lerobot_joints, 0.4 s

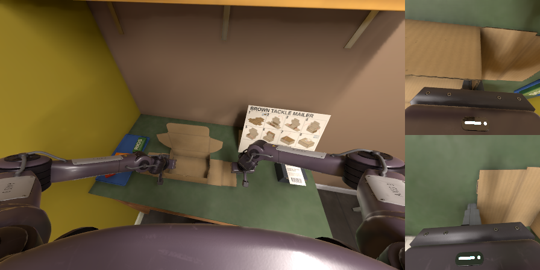R joints 61 42 -101 91 -52 -28 131, 443 -193 13, 16 -1 -99, -1 100 -1, 0. L joints 56 51 -104 97 -18 -38 106, 490 205 24, 50 -5 -86, 10 99 0, 3. Torso joints 903. Base. Head 2 52. Camera 128 0 757, 62 2 -79, 4 -100 0
{"right_j1.pos": 61.0, "right_j2.pos": 42.0, "right_j3.pos": -101.3, "right_j4.pos": 90.7, "right_j5.pos": -51.9, "right_j6.pos": -28.3, "right_j7.pos": 131.2, "right_grip.pos": 0, "left_j1.pos": 56.0, "left_j2.pos": 51.2, "left_j3.pos": -104.0, "left_j4.pos": 96.6, "left_j5.pos": -17.8, "left_j6.pos": -37.8, "left_j7.pos": 105.8, "left_grip.pos": 2, "t1.pos": 902.8, "forward.pos": 0.0, "left.pos": 0.0, "turn_left.pos": 0.0, "pan.pos": 2.0, "tilt.pos": 51.9}

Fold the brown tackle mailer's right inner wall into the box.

{"right_j1.pos": 59.0, "right_j2.pos": 44.6, "right_j3.pos": -101.3, "right_j4.pos": 97.7, "right_j5.pos": -46.0, "right_j6.pos": -39.2, "right_j7.pos": 138.8, "right_grip.pos": 0, "left_j1.pos": 55.7, "left_j2.pos": 50.6, "left_j3.pos": -104.0, "left_j4.pos": 95.9, "left_j5.pos": -18.2, "left_j6.pos": -37.6, "left_j7.pos": 106.1, "left_grip.pos": 0, "t1.pos": 902.5, "forward.pos": 0.0, "left.pos": 0.1, "turn_left.pos": 0.0, "pan.pos": 2.1, "tilt.pos": 51.9}
